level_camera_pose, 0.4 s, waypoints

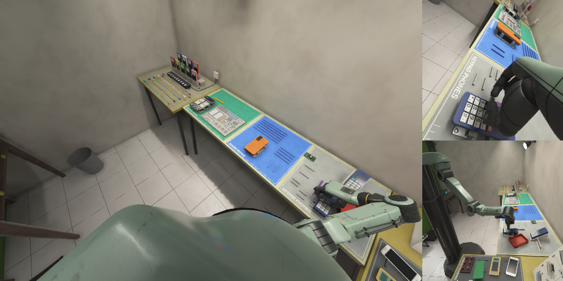R 567 752 212, 0 100 1, -54 -1 84, 2, tips 22 41 129, 25 69 131, 8 54 76, -13 52 67. Base. Head 40 52. Camera 805, 0 78 62, 100 0 0
R642688303500600501446499584002t500500500i500500500m500500500r500500500 B500500500 E500500

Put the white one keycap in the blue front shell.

R643689302500600500444500583000t501505497i501495498
